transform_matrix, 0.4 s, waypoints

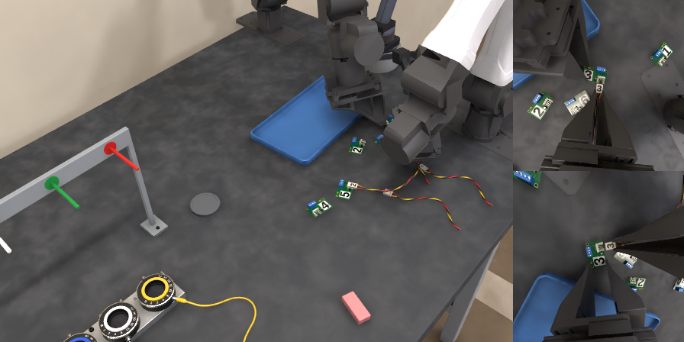R 177 150 17, 2 32 -95, 60 75 27, 24. L 177 196 25, -31 -41 -86, -78 63 -2, 9. Camera 871 606 652, -45 -56 -69, -74 67 -5
right matrix: -0.799 0.601 0.016 0.177 0.573 0.753 0.323 0.150 0.182 0.267 -0.946 0.017; gripper: 0.024
left matrix: -0.550 -0.776 -0.308 0.177 -0.662 0.630 -0.405 0.196 0.508 -0.019 -0.861 0.025; gripper: 0.009

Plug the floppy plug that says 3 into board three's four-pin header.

right matrix: -0.798 0.602 0.017 0.177 0.574 0.752 0.323 0.150 0.181 0.268 -0.946 0.017; gripper: 0.014
left matrix: -0.551 -0.776 -0.306 0.175 -0.661 0.630 -0.408 0.193 0.510 -0.023 -0.860 0.025; gripper: 0.000
